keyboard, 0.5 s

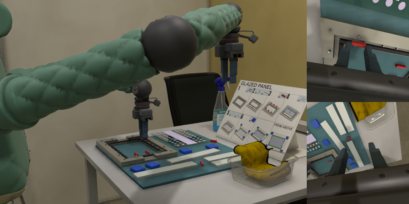R 251 142 1176, 1 100 0, 29 0 -96, 46. L -57 424 1528, 0 100 0, 43 0 -90, 29. Camera 476, -1 18 98, 100 3 0

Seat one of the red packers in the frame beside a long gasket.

L> d2 f8 w3 x6
